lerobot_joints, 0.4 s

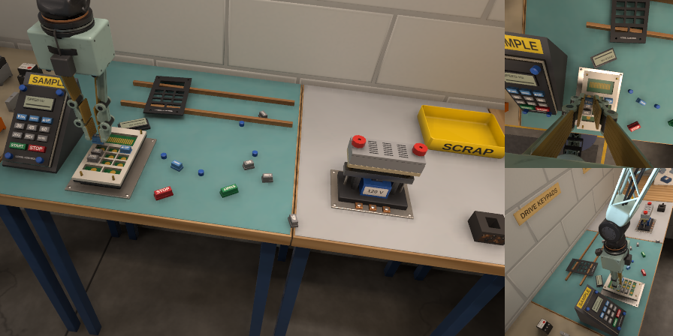R joints 5 29 127 -1 24 -5, 614 -57 89, 0 0 -100, 0 -100 0, 21. Torso joints 146. Camera -35 -448 669, 71 5 -70, 13 -99 6
{"j1.pos": 5.4, "j2.pos": 29.2, "j3.pos": 127.1, "j4.pos": -0.6, "j5.pos": 23.6, "j6.pos": -4.7, "grip.pos": 12, "t1.pos": 145.7}

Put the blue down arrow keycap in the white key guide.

{"j1.pos": 5.5, "j2.pos": 29.7, "j3.pos": 127.1, "j4.pos": -0.3, "j5.pos": 23.2, "j6.pos": -5.1, "grip.pos": 9, "t1.pos": 145.7}
